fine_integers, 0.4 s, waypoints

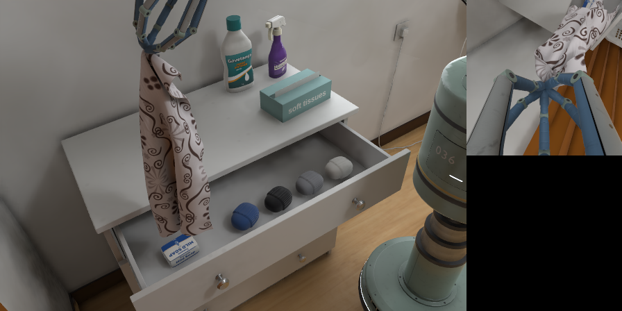R 728 -280 630, 61 -24 -76, 47 88 10, 0, tips 0 -8 189, 9 -3 189, 4 5 189, -2 3 187, -5 -2 188. Camera 901 375 923, -33 -68 -65, -86 50 -9
72801,-28014,63030,6337,23480,-1023,0,0,-763,18936,915,-297,18935,390,537,18904,-199,275,18683,-485,-158,18760

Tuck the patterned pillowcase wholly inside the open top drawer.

72790,-28010,63065,6336,23475,-1021,5908,0,2606,16959,-3814,1280,15746,-2414,-3369,15771,2278,-3194,15878,3806,1239,15864
